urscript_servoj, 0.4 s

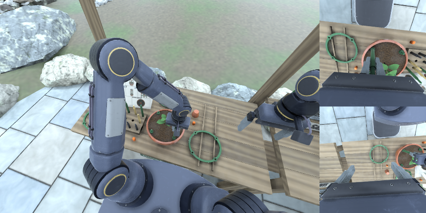R joints -35 -8 -24 110 -23 82 15, 321 -260 483, 0 0 -100, 0 100 0, 110. L joints -24 42 8 115 -37 40 62, 363 21 252, 0 0 -100, 0 100 0, 15. Torso joints 576. Base. Camera 42 19 900, 56 16 -81, 28 -96 0
servoj([-0.6132, -0.1382, -0.4272, 1.9279, -0.4058, 1.4235, 0.2690]) # right
rq_move(0) # right
servoj([-0.4257, 0.7383, 0.1359, 2.0009, -0.6386, 0.6958, 1.0887]) # left
rq_move(221) # left
set_torso([0.576])
set_base([0.000, 0.000, 0.0000])

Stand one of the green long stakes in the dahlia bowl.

servoj([-0.4384, 0.7614, 0.1159, 2.0057, -0.6616, 0.6655, 1.1114]) # left
rq_move(255) # left
set_base([0.000, 0.000, 0.0004])
